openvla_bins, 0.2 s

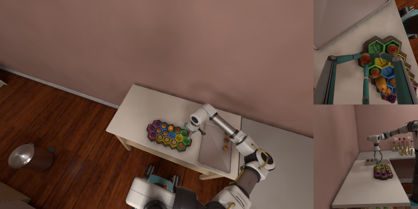R 247 222 1043, 1 53 85, -99 14 -8, 32, tips 0 -22 199, 20 11 199, -19 12 199. Base. Camera 1087, 0 -52 -86

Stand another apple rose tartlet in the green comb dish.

119 128 140 129 128 128 26 128 128 128 128 128 128 128 128 128 128 128 128
